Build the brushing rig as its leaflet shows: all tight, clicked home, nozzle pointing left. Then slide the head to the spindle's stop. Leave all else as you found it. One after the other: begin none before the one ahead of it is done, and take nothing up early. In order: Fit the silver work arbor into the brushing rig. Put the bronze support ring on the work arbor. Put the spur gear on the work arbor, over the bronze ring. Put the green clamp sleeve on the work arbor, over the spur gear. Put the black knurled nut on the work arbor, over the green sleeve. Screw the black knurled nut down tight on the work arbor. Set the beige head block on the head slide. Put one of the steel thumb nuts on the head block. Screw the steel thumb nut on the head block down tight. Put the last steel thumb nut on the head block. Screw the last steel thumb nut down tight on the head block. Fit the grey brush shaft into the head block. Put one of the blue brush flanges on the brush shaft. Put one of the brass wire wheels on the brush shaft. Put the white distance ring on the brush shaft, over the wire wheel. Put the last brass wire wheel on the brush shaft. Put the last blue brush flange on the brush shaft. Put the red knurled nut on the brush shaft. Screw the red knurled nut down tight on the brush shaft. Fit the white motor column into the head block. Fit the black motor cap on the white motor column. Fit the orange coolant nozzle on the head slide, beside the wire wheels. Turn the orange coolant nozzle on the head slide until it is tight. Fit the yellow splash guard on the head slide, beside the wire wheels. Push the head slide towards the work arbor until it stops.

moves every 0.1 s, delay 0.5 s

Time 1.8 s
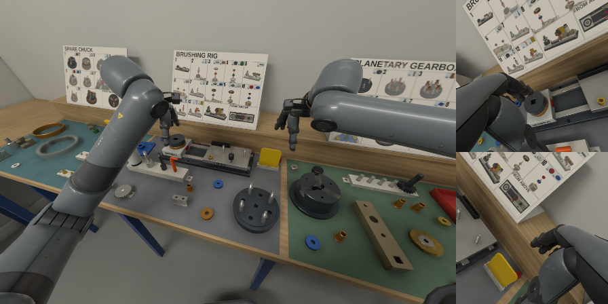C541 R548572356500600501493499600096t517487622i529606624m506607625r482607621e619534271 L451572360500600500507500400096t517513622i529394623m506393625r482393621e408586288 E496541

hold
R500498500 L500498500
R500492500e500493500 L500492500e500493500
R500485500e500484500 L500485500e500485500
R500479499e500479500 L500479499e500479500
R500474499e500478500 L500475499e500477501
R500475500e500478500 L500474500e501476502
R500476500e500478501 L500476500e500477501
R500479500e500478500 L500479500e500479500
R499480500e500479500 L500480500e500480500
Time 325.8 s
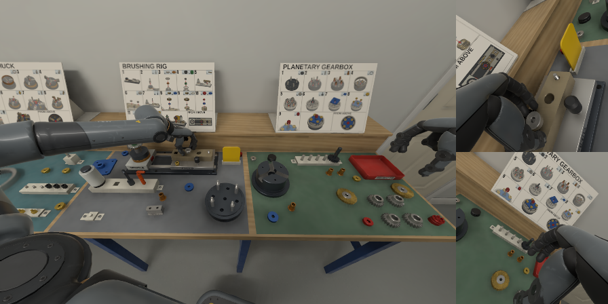C542 R611563317500600500509500600062t517507624i527586625m506586625r487540567e620526203 L455612378500600499444499417036t517479623i526427625m506427624r487460566e388539289 E515542

L499500501500443500500
L500500500500444501500
L500500500499444501500t500496500i500504500m500504500e538516534
L500500500498444500500t500490500i499510500m500510500e539508530
L500500499498452501500t500497500i500501500m500501500e534495524
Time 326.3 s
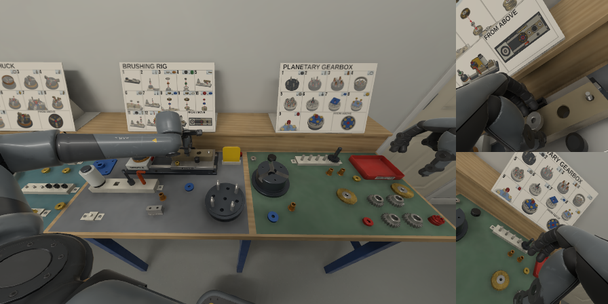C542 R611563317500600500509500600062t517507624i527586625m506586625r487540567e620526203 L455612378501600500523499403036t517479623i526427625m506427624r487460566e392545296 E515542

L500499499499474501500t501493499i500502499m500502499r500500498
L499499499499501501500t501488497i500503498m500502498r500500497e502491501
L499500499499529500500t501487496m500505498r500500497e483488489
L499500499500547500500t501486496i500506499m500506498r500500497
L498499499500554500500m500505499r500500497
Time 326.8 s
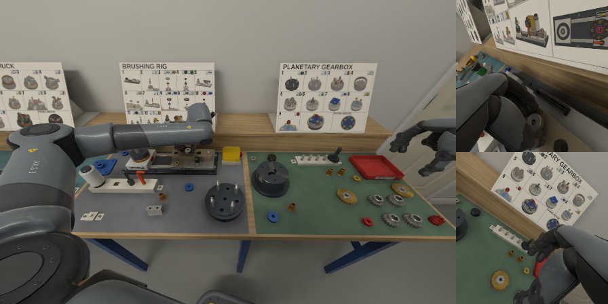C542 R611564317500600500509500600062t517507624i527586625m506586625r487540567e620526203 L455612379502600501596499471029t517476623i526431625m506431624r487460566e409553313 E515542

L498499499500556500500r500500497
L498500499500557500500r500500497
L499500499500557500500
L499500500500557500500r500499497
L498500500500554500500
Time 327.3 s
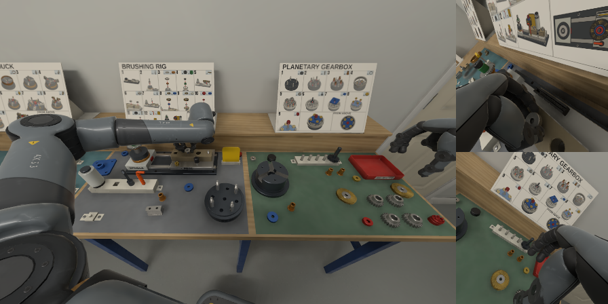C542 R611564317500600500509500600062t517507624i527586625m506586625r487540567e620526203 L455612379500600500590500457021t518471623i525435623m506434623r487460563e407548311 E515542

L498500500500547499500
L498500500500542499500t499488497r500499499
L498500500500539499500
L499500501501537499500
L499501501501535500500
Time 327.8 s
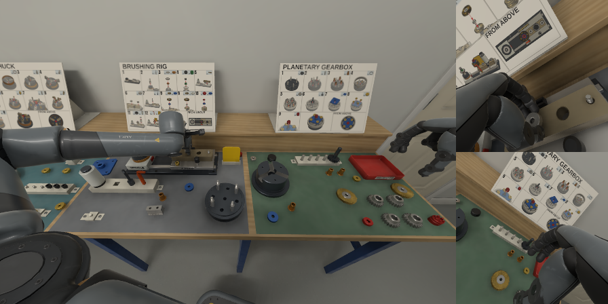C542 R611564317500600500509500600062t517507624i527586625m506586625r487540567e620526203 L456612378500600499508499400020t518471623i525435624m506434623r487459559e391542295 E515542

L499501501500535500500
L499500501499538500500
L500500501500542499500
L500500501500547499500
L500500501500552499500
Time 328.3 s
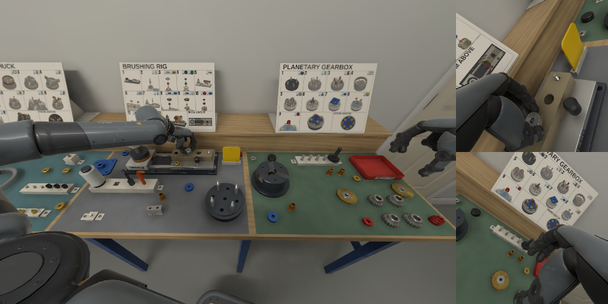C542 R611564317500600500509500600062t517507624i527586625m506586625r487540567e620526203 L455612378500600500436500423020t518471623i525435624m506434624r487458557e389538290 E515542

L500500501500556500500
L501501501500557500500i500505499m500507498r500499500
L501500500499545500500
L502500500499523500500
hold
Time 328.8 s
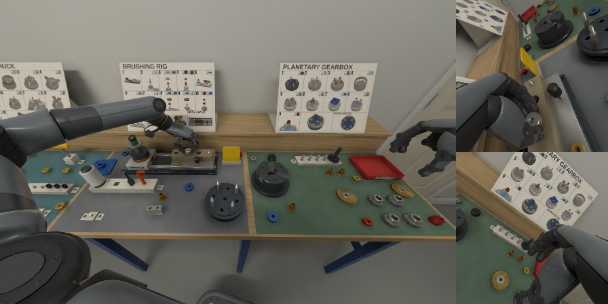C542 R611564317500600500509500600062t517507624i527586625m506586625r487540567e620526203 L455612378500600501403500476020t517471623i525435624m506433624r486458557e394544299 E515542

hold
hold
Lt500494499i500502500m500503499
L501500499500496500500t501500500i500499500m500501500
L502500499500477500500t500501500m500499500
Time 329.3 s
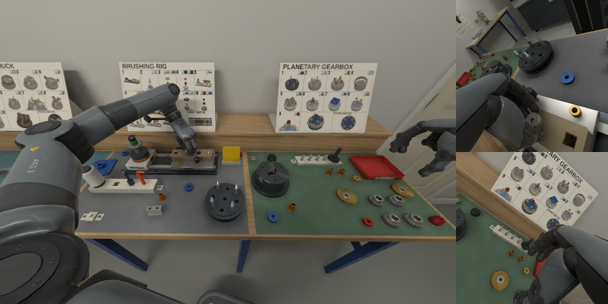C542 R611564317500600500509500600062t517507624i527586625m506586625r487540567e620526202 L454612378500600500421500561020t517471623i525435624m506434624r486457557e410552313 E515542

L502501500500456500500t500501500i500498500m500498500e466489473
L501500500500446499500t500501500i500498500m500497500
L500499499500445499500t500501500i500497500m500496500
L500499499500448499500t500503499i500496500e473477466
L501499500501453499500t500503500m500498500
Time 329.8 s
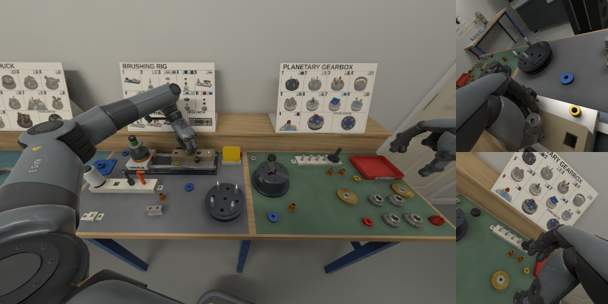C542 R611564317500600500509500600062t517507624i527586625m506586625r487540567e620526203 L454612378500600500421500561021t517472623i525435624m506434624r486457557e410552313 E515542

L501499500501457499500t500503500i500497500m500498500r500502504
L501499500501462499500r500501505
L501499500501464499500t500502501i500498501m500498501r500501505
L501499500501465500500r500501505
L501500501500464500500t500501500r500501504
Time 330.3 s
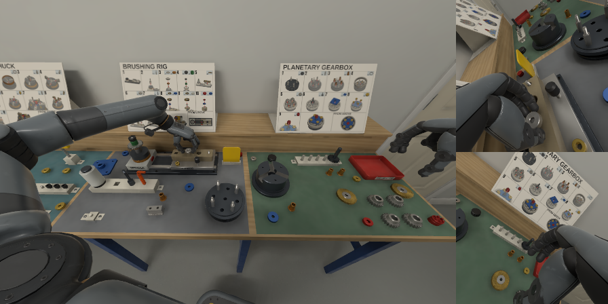C542 R611563317500600500509500600062t517507624i527586625m506586625r487540567e620526203 L455613378499600499403499475028t517475623i526431624m506430624r486457557e394544298 E515542

L501500501501462500500r500501504
L500500501501458500500
L500499501501452500500
L499499502500446500500
L500500502500444500500
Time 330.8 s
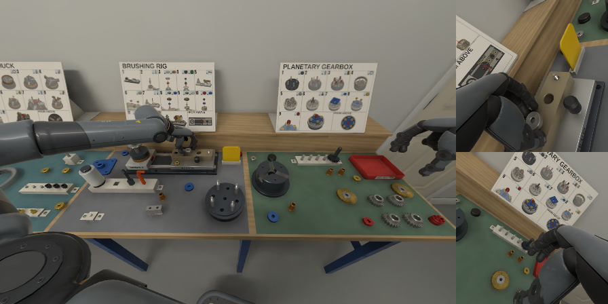C542 R611563317500600500509500600062t517507624i527586625m506586625r487540567e620526203 L455612378500600499444499417036t517479624i526427625m506427625r487459563e388539289 E515542

L500500501500443500500e528518535
L499500500500444501500
L499499500499444501500t500496500i499506500m500505500e537515533
Re500502500 L500501499498444500500t500490500e539508530
L501500499499453501500t500496500i499506500m500506500e534496524
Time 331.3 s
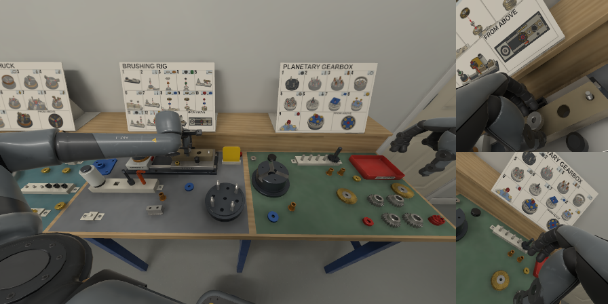C542 R611563317500600500509500600062t517507624i527586625m506586625r487540567e620526203 L455612378501600499523499403036t517479623i526427625m506427625r487460567e392545296 E515542

Re500500500 L500499499499474501500t500501500i500505500m500506500e520491513
L499499500499500501500t501499500i500502500m500501500
L499500499499529500500t501493499i500504499m500502499r500500499e485490490
L500500499499548500500t501486497i500506498m500504498r500500497
L500499499500555500500t501482495i499508497m500507497
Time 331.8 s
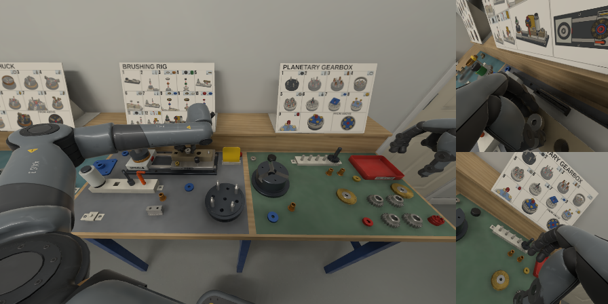C542 R611564317500600500509500600062t517507624i527586625m506586625r487540567e620526203 L455612379502600501596499471029t517476624i525432625m506430625r487460567e409553313 E515542

L500500499500556500500r500500497
L499499499500556500500t500484496r500500497
L499499499500557500500r500500497
L499500499501557500500i499508498r500500497
L499500499501554499500m500506498r500500497
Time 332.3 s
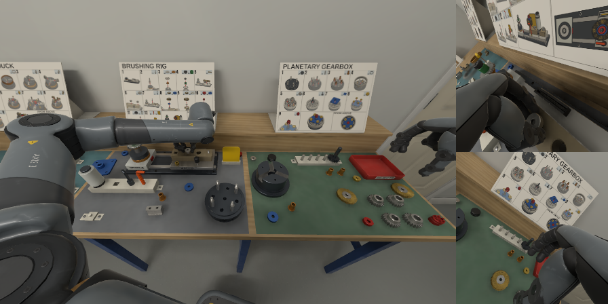C542 R611563317500600500509500600062t517507624i527586625m506586625r487540567e620526203 L455612379500600500590500456022t518474624i525436625m506435624r487460565e407547311 E515542

L498500499500547499500
L498500500500542499500t500486496r500499498
L498500500500539500500
L498500500500536500500
L498501500500535500500r500499499
